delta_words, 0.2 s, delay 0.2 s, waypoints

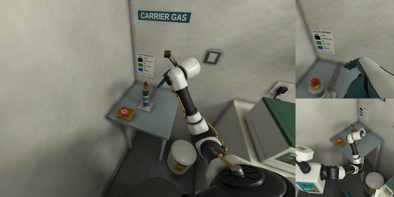R 92 349 549, -53 81 25, 42 -1 91, 96, tips 15 -12 123, 24 102 125, 6 107 126, -10 40 66, -21 39 60. Base. Head -25 40. Camera 618, 1 67 74, 100 -1 0

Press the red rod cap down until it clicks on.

R right 4 up 1 near 2 tipaway 1 tipleft 2t500501500i501502500m500500499r500499500l500500500 B500500500 E501500
